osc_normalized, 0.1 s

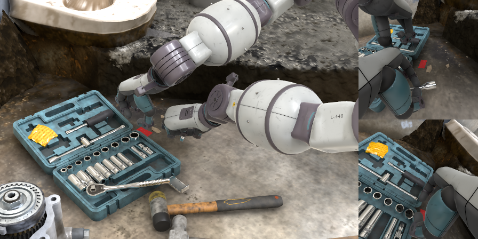R 728 -145 81, 1 -1 -100, 63 -77 1, 16, tips 24 33 133, 25 84 135, 9 54 93. L 598 -130 44, -9 -43 -90, -98 20 0, 0, tips 24 -45 133, 28 -68 135, 9 -56 79. Camera 699 934 856, -7 -81 -58, -100 6 3

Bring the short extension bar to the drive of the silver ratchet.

[0.000, 0.000, 0.000, 0.000, 0.000, 0.000, 0.73, 0.000, 0.000, 0.000, 0.000, 0.000, 0.000, 0.000, 0.000, 0.000, -0.006, 0.042, 0.025, 0.030, -0.030, -0.028, 1.00, 0.000, 0.000, 0.000, 0.000, 0.000, 0.000, 0.000, 0.000, 0.000]
